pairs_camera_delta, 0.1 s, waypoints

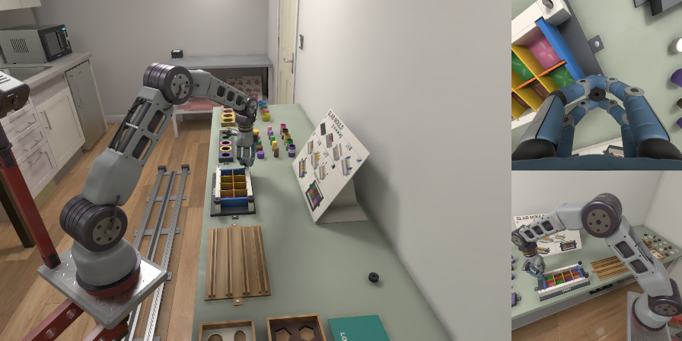R -39 -33 1340, 1 87 50, 35 -47 81, 0, tips 19 -4 145, 18 2 144, -18 5 145, -18 -2 145. Base. Camera 708, -1 -86 -50

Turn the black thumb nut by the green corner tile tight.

position x=+1 y=-2 z=-1 rotation rx=+0.9 ry=+36.2 rz=+21.1 thumb thumb_x=-1 thumb_y=+17 thumb_z=-10 index index_x=+0 index_y=-23 index_z=-14 middle middle_x=+0 middle_y=-26 middle_z=-16 ring ring_x=+0 ring_y=+23 ring_z=-15 | base forward=+0 left=+0 turn_left=+0.0
